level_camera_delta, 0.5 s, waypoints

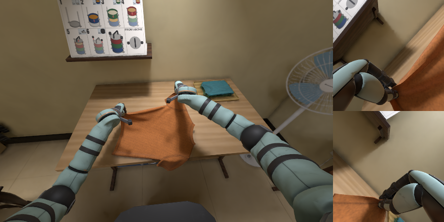R 62 452 580, -4 88 48, -8 -48 87, 0, tips 14 33 105, 18 41 105, 4 40 106. L -235 529 477, -3 93 35, 8 36 -93, 0, tips 12 -31 105, 19 -43 106, 2 -41 106. Base. Head -5 42. Camera 1415, 1 73 68, 100 -1 0

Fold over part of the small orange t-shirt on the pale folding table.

R498511512498500500500t500512496i499494498m500495497 L499508507499500500500t503479491i497516493m502508496 B500500500
